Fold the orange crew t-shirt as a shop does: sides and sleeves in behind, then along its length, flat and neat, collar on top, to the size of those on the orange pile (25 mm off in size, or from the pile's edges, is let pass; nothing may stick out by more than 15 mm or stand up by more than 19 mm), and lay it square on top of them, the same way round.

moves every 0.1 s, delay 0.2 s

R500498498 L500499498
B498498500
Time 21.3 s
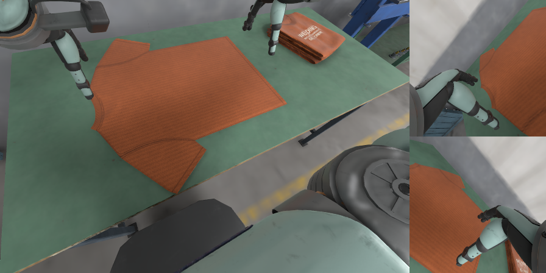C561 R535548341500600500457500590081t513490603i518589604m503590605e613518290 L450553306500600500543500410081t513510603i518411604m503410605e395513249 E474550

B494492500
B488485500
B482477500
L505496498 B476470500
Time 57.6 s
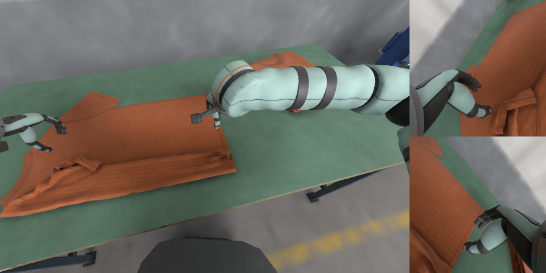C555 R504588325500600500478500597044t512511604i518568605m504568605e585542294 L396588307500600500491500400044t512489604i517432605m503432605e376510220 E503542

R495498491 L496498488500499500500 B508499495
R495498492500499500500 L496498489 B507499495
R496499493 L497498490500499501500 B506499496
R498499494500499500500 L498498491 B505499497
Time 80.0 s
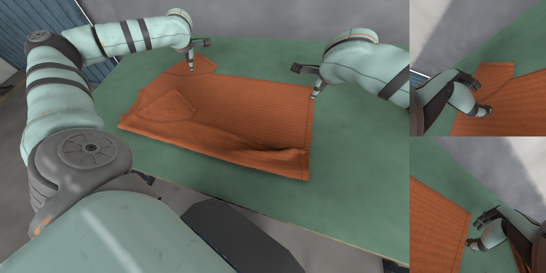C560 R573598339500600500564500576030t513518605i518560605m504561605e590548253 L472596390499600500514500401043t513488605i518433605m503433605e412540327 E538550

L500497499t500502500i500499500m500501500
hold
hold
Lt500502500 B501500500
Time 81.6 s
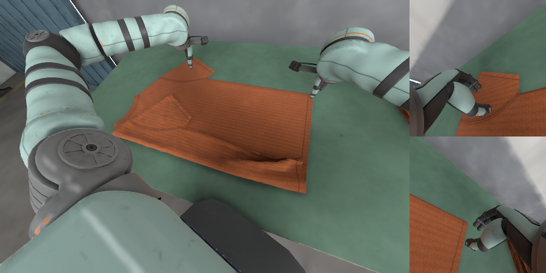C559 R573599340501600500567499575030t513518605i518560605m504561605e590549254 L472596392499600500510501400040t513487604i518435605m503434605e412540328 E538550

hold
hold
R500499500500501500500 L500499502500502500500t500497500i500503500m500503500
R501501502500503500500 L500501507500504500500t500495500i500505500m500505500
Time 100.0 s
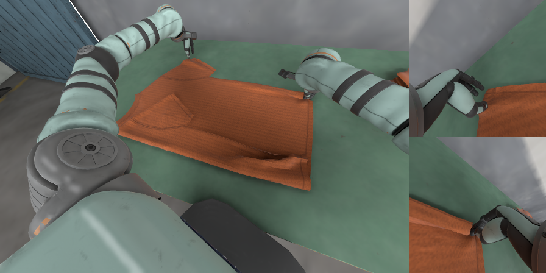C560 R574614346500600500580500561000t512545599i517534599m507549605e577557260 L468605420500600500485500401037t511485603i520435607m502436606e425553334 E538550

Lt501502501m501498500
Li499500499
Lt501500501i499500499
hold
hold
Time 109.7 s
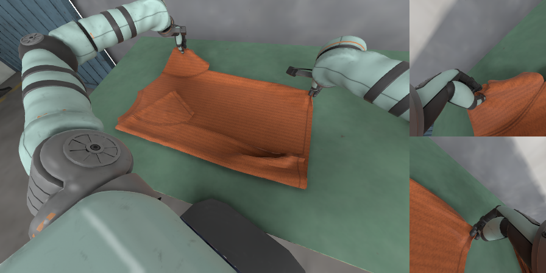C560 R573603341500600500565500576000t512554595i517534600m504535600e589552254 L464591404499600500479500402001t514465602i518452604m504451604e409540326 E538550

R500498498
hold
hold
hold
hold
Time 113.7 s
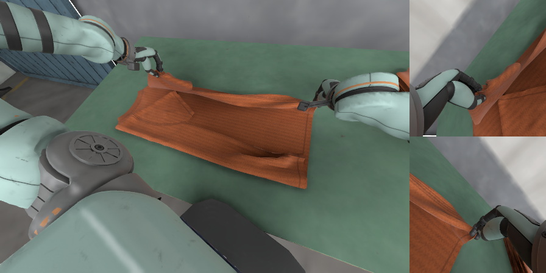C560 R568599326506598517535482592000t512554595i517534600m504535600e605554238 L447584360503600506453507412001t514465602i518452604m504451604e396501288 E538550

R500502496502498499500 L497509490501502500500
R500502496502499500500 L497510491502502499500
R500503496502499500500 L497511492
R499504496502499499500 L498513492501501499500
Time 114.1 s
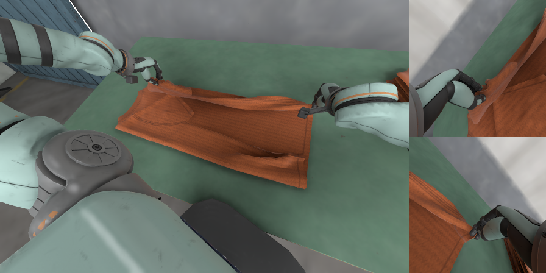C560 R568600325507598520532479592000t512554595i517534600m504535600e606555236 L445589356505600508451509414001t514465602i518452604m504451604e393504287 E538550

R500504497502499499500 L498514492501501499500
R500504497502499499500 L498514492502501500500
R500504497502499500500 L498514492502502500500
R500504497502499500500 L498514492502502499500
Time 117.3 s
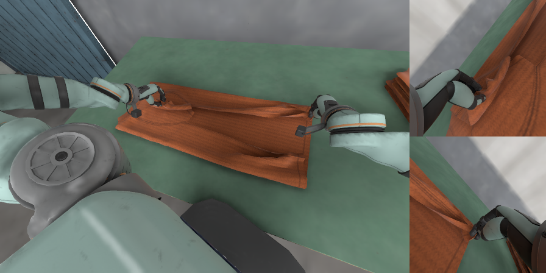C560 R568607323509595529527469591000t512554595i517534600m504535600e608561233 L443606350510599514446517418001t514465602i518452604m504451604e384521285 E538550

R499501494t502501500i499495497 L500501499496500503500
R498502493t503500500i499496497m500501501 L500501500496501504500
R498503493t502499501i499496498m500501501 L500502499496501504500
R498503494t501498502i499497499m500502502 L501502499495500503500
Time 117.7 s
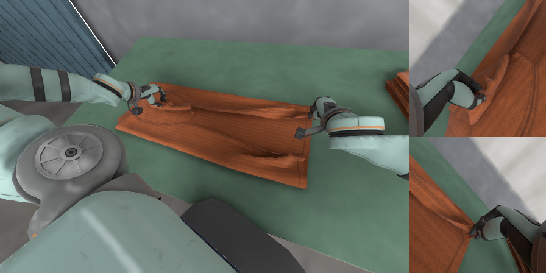C560 R568608321509595530527469591000t513553596i518535601m504536601e608562232 L442607350505600507445509417001t514465602i518452604m504451604e387516290 E538550

R499502495501501500500t501497502m500503502 L501501499495500503500
R499501495i499497499 L500500499496500503500
R499500496i498496498 L500499498497500502500
Rt501497502 L500498498498500502500t500494498i500505498m500501500
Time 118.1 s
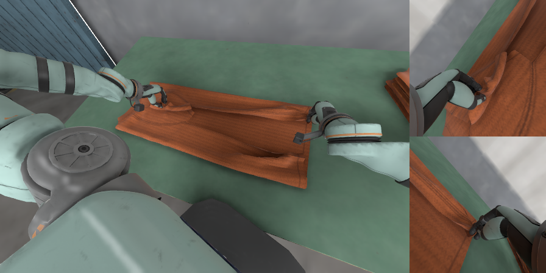C560 R567610319509595530528468591000t513553596i519537603m504536601e608564231 L443609350500600500444500417001t514465602i518452604m504451604e391514295 E538550

L500498498497500502500t499503501i500499500m500498501
R500499499 L500498497497500502500t499510502i500495501m500495501
Rt502496502 L500499497497500502500m500496501
R500499499499500500500t501492504i500499500m500505503 L499499497497500502500t499512501i500492500m500494500
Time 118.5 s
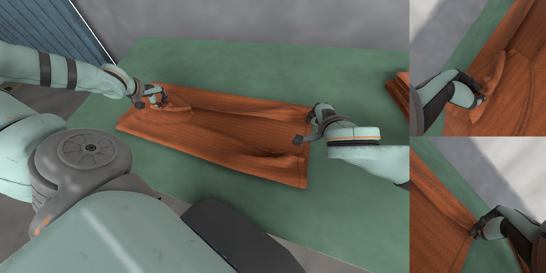C560 R567610319509595530528468591000t512553596i517537603m504535601e608564230 L442609349496600495444494417003t514466603i518451604m504450605e392512296 E538550

Rt501485507i500505502m500509504 L499498496497500502500t499504500i500497500m500498500
R500498499499500501500t500477508i501511502m499513504 L499498496497500502500t500507500i500494500m500494500
R500498499498500501500i501509502m499511504 L499499496498500502500t500502500i500498500m500498500
Rt501468509i501515502m499513504 L499499495498500501500t500504500i500496500m500496500
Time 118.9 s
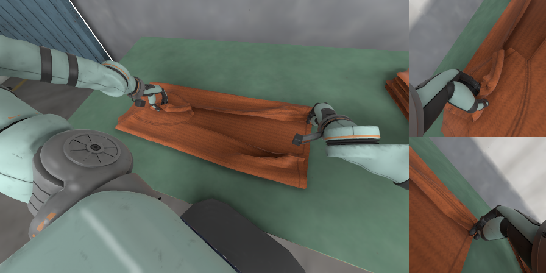C560 R567610319509595529528470591000t512553596i518539603m504536601e608564231 L442609348493599490445488417019t513477604i518445605m504445605e394510297 E538550

R500498499499500500500t501466510i500515504m499512506 L498498494498500501500
R500497499498500500500t502458509i500522504m499514505 L497498494t500503500
R500497498498500501500t502456510i500522506m499515507 L497499493499500501500i500498500m500498500
Rt503447508i499530505m499518507 L497499492499500501500i500499500
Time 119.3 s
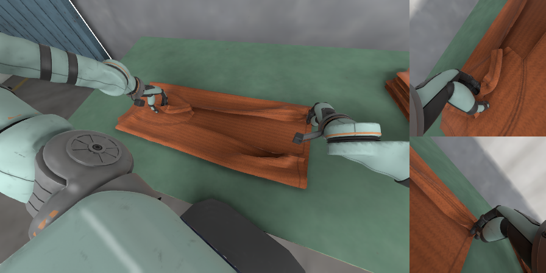C560 R567610319508596527528472592000t512550596i518538601m504536599e608563232 L441609346491599487445485418027t513480604i518441605m503441605e394510296 E538550

R501498499499500501500t504449509m499519509 L497499492499500501500
R500498499498500500500t506442507i499538505m499525509 L496499491
R500498499498500500500t507445508i498537505m499527509 L496499490
Rt507438506i498545503m500535509 L496499489
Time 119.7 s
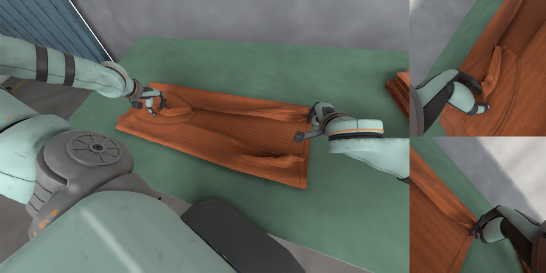C560 R567610319507597524528475593000t512550596i517539600m504537598e608562232 L439609343490598486445483418030t513482604i518439605m503439605e394508295 E538550

R500498499499500501500t506443508i497541505m500534510 L496498488
R500497499498500501500t507437506i496547503m501543509 L496498488499500501500
Rt511440507i496544504m501539509 L495499488
R501497499498500501500t511435505i495550502m502545508 L495499487
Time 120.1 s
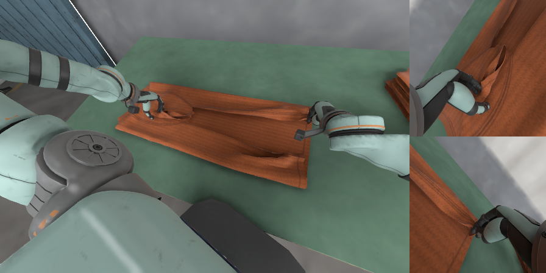C560 R567610319506597522528477593000t513551595i517540600m504539597e608561232 L438609339490598486445483418030t513482604i518439605m503439605e394506292 E538550

R501495499497500501500t507440508i495545504m503542510 L495499486
R501493499t506435505i494551501m503547508 L494499486
R501492498498500500500t505440507i494547503m504542510e501490502 L494499486499500500500
R502491498497500501500t506435505i493552500m505549508 L495498487
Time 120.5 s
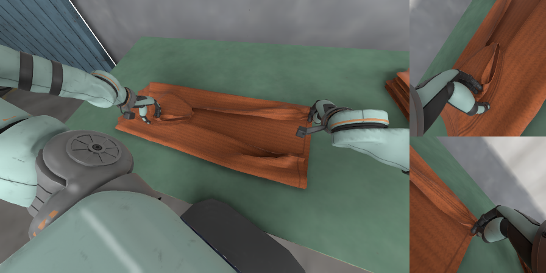C560 R567608319505598518529481594000t513551596i517541601m504543597e608559233 L435609333489598485445482418030t513482604i518439605m503439605e393505288 E538550

R503490498497500501500t508439507i494547502m504543510 L495499487
R503489498498500501500t507435505i492552500m505548508 L495499488
R503489498498500501500t503440507i493547502m505542510 L496498488
R503489498497500500500t502435505i492552500m506548508 L496499489499500501500
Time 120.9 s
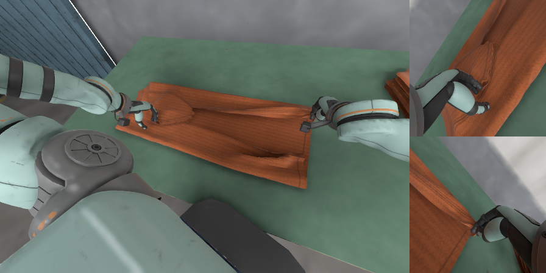C560 R568605319504599515529485595000t513551596i517541601m504543597e608555233 L433609329489598484445481418030t513482604i518439605m503439605e393503284 E538550

R503490498497500500500t505439507i492547502m505542510 L496499491
R503491499498500501500t504435505i491552500m506548508 L497499492
R503492499498499501500t504433505i490556498m507550507 L498498493
R503493498497500501500t503433504 L498498494
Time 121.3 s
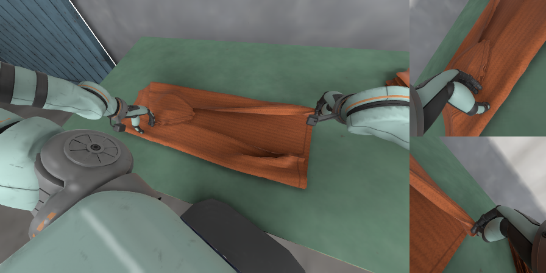C560 R569601318503599511529489595000t513551596i517541601m504544597e609551234 L431609325489598484446480419030t513482604i518439605m503439605e392502282 E538550

R503493498i489555498
R503493498498500501500t502434504 L500497499499499501500
R503494498498500501500i488555497m508550506 L501495500498498501500
R503494498498500500500t501435504 L501492501498498501500
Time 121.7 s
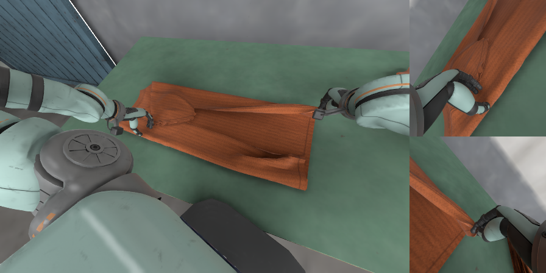C559 R571598318502600507529493595000t513551597i517540601m504544597e609549233 L430609323488598483446479418030t513482604i518439605m503439605e393502281 E538550

R503494498498500500500t501432503i487556497 L501490502499498501500
R503495498498500501500t500433503m509550506 L501489503499497501500e509491502
R502496498498500501500t500436504 L501489503499497501500
R501497498498499501500t498433503 L501491502499498501500
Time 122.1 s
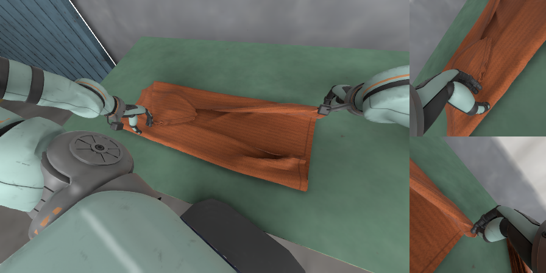C560 R572596317501600503529497596000t513551597i517540601m504545597e609547233 L431606324487597480450476417030t513482604i518439605m503439605e397497282 E538550

R501497499498500501500t499433503i487556497m510550506 L501494501499498501500
Rt498436504m506539508
Rt497434503m501522508
Rt500436505m500518508
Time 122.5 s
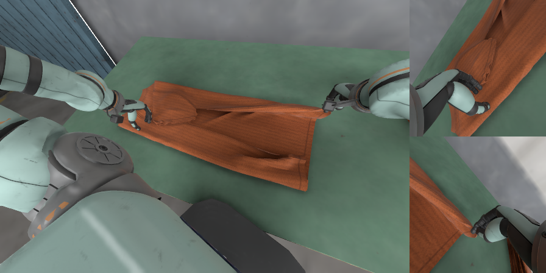C560 R572596317500600501529500596000t513551596i517540601m504545597e609546234 L431604325487597478452474416030t513482604i518439605m503439605e400494283 E538550

Rt498434503i487556497m500516508
Rt497435504m500516509
Rt496435503i489556497m500516508
Rt497436504i490556498m500515508
Rt497435503
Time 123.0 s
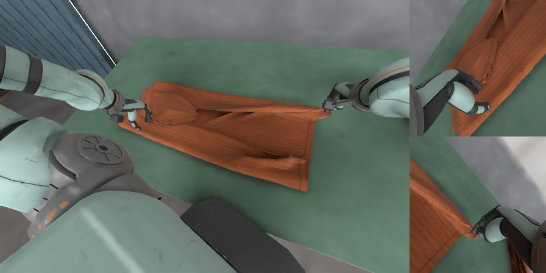C560 R572596317500600501529500596000t511550597i516540601m503546595e609546234 L431604325487597478452474416030t513482604i518439605m503439605e400494283 E538550

Rt498436504i491556498
Rt498435504i492557498
Rt497436504i493557498
Rt501437504i494557498
Rt499434503
Rt499437504i495557498
Rt501434504i496557499
Rt501436504
Rt497436504i495557499
Ri496557499
Ri497556499
Rt497435503
Rt496436503i498556499
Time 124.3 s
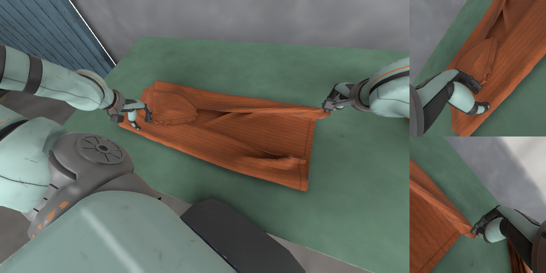C560 R572596317500600501529500596000t512549596i517539601m503545596e609546234 L431604325487597478452474416030t513482604i518439605m503439605e400494283 E538550

Rt497435503
Rt500434504i499556500
R500499498501499499500t497436504
R499501498502499499500i500556500
R499503498502500499500t497435503
R498504498502500500500
R497506499502500500500t497434503i500555500
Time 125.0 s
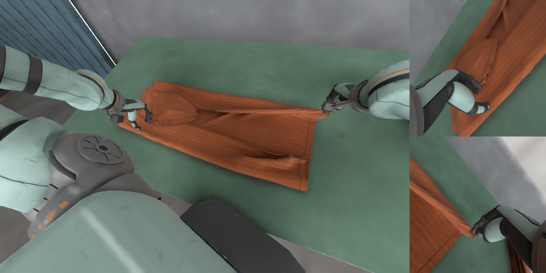C560 R572597317501600502528498596000t512550597i517539601m503545596e609547233 L431604325487597478452474416030t513482604i518439605m503439605e400494283 E538550

R497507499502500499500t497435503
R498508498503500499500t497434503
R498509498t496435503i499555500
R497509498502500499500t497434503
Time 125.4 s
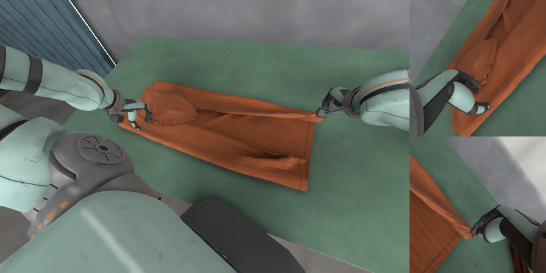C560 R571600317502600505528494596000t512549597i517539601m503545596e609550233 L431604325487597478452474416030t513482604i518439605m503439605e400494283 E538550

R497509499503500499500
R497509499t497435503
R497508498502500499500
R498506498502500499500i499554500
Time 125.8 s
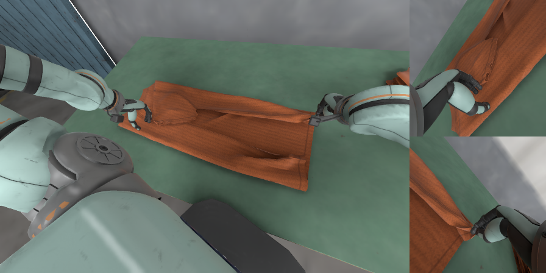C560 R569605317503600509528491596000t512549597i517539601m503545596e609554233 L431604325487597478452474416030t513482604i518439605m503439605e400494283 E538550

R498505499503500500500t496434503
R499503499503500500500t497435503
R499501499502500499500t496441505i499547503m500509509
R500500498t495436503i499553501m499515509
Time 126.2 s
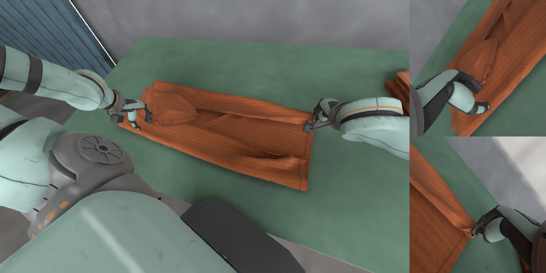C560 R568608317504599512528488595000t512549597i517539601m503545596e608557233 L431604325487597478452474416030t513482604i518439605m503439605e400494283 E538550

Rt500430501i498557498m499518509 L500498499
Rt500426499i498559498m500521508
Rt497424497i497566494m500525508
Ri497566494m499524508
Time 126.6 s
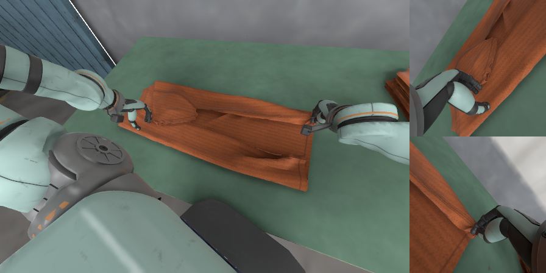C560 R568608317505599513528486595000t512549597i517539601m503545596e608558233 L431603325487597478452474416030t513482604i518439605m503439605e400494283 E538550

Rt496424498i496565493
Rt504455492i498531492m501518503
Rt505508501i502486504
Rt504521506i504475508
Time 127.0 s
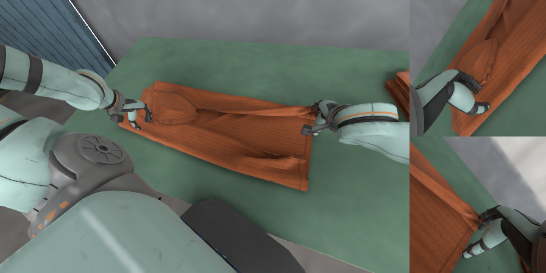C560 R568608317505599513528486595081t508482600i514601598m502567604e608558233 L431603326487597478452474416030t513482604i518439605m503439605e400494283 E538550

Rt502521505i503479505
Rt501512502i501489502
Rt501506501
Rt500502500
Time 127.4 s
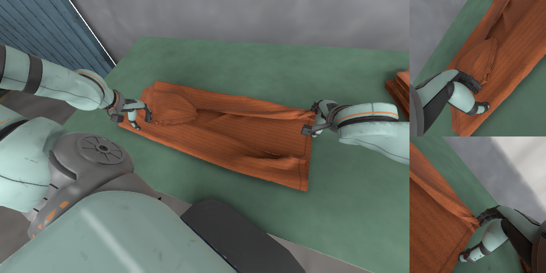C560 R568608317505599513528486595065t512499604i518578605m503575605e608558233 L431603325487597478452474416030t513482604i518439605m503439605e400494283 E538550

Rt500501500
hold
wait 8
R501497501
R501496502
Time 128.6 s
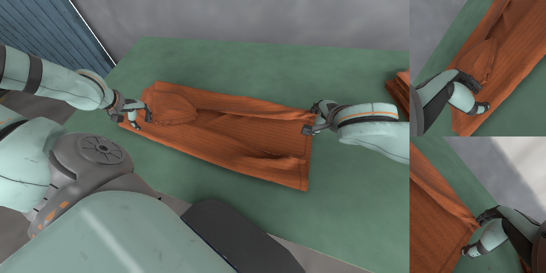C560 R568608317505599513528486595060t513503604i517576605m503575605e608558233 L431603325487597478452474416030t513482604i518439605m503439605e400494283 E538550

R502495504499500501500
R503493507e498491506
R504491509499500500500e497490507
R504490510499500500500
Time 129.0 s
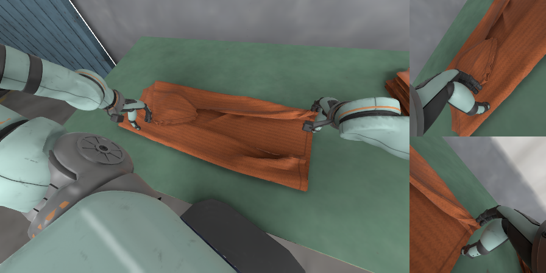C560 R569607320504599512528487595060t513503604i517576605m503575605e608555234 L431603325487597478452474416030t513482604i518439605m503439605e400494283 E538550

R504489511499500501500
R505490511499500501500
R505490511499500500500
R504490510499500500500
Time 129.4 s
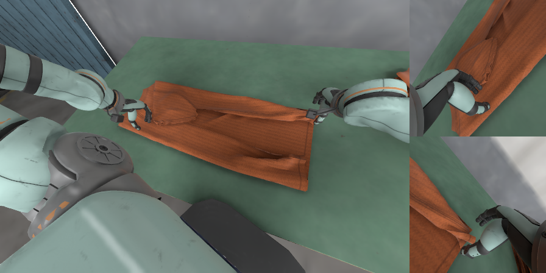C560 R571603325503599510528490595060t513503604i517576605m503575605e606553237 L431604326487597478452474416030t513482604i518439605m503439605e400494283 E538550

R504491508499500501500
R503491507
R503493505499500500500
R502496503
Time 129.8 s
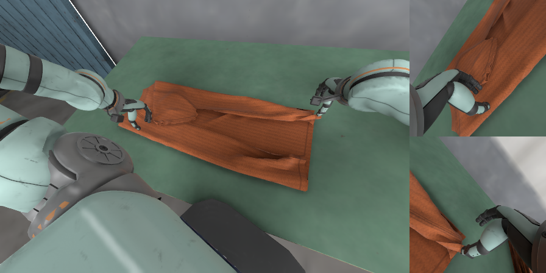C560 R573600329502600508528492596060t513503604i517576605m503575605e605550240 L431603325487597478452474416030t513482604i518439605m503439605e400494283 E538550

R500497500499500500500
R499498496
R499499493
R498499491
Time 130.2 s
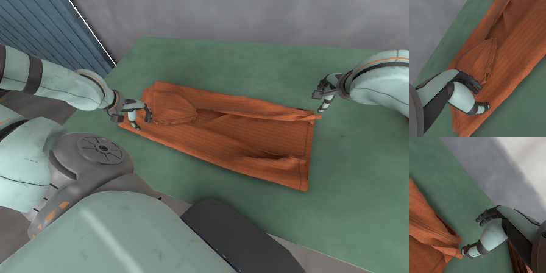C560 R573599330502600506528493596060t513503604i517576605m503575605e604549240 L431603325487597478452474416030t513482604i518439605m503439605e400494283 E538550

R497499490499500501500
R496499489
R496499488
R496499487499500500500
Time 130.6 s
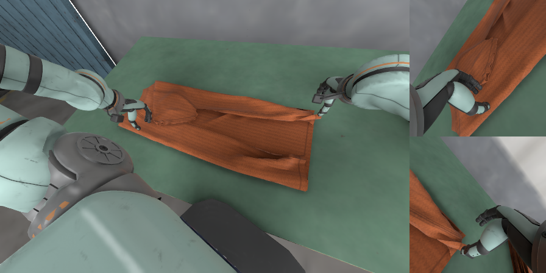C560 R572599326501600506528494596060t513503604i517576605m503575605e605549238 L431603325487597478452474416030t513482604i518439605m503439605e400494283 E538550

R496499487
R497499488
R497500489499500500500
R497500489
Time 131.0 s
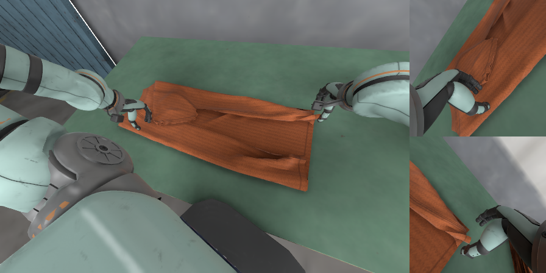C560 R570599321502600505528495596060t513503604i517576605m503575605e607549236 L431603325487597478452474416030t513482604i518439605m503439605e400494283 E538550

R497501490499500501500
R497502491
R497504492499500500500
R497506492
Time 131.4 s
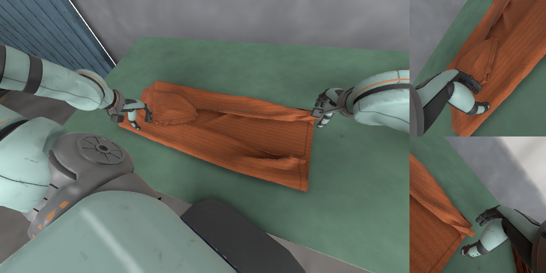C560 R569601317501600503528497596060t513503604i517576605m503575605e608549235 L431603326487597478452474416030t513482604i518439605m503439605e400494283 E538550

R498507492
R498508491499500501500
R498509492
R498508493
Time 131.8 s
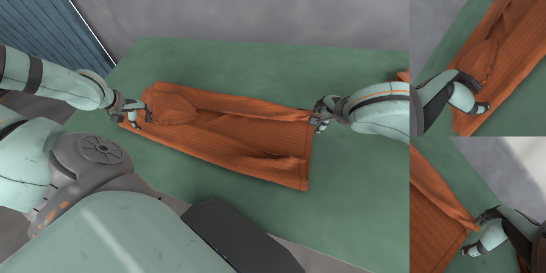C560 R568604314500600502528498596060t513503604i517576605m503575605e609551233 L431604326487597478452474416030t513482604i518439605m503439605e400494283 E538550

R498507493499500500500
R498506494
R499505496
R500503497
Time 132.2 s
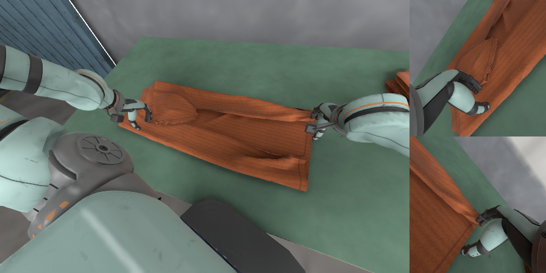C560 R567608312500600501528499596060t513503604i517576605m503575605e609553233 L431603326487597478452474416030t513482604i518439605m503439605e400494283 E538550

R500500498
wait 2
Ri500501500
Rt500497500i499504500m500490498
Rt500492500i497509500m501474486
Rt500488499i496511499m502463467
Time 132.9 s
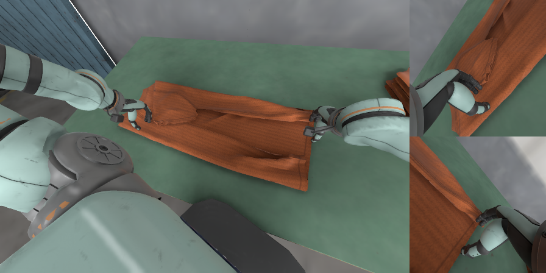C560 R567609311500600501528499596060t513503604i517576605m503575605e609554232 L431603326487597478452474416030t513482604i518439605m503439605e400494283 E538550

Rt500489499i496509499m502472462
hold
hold
Rm500499495
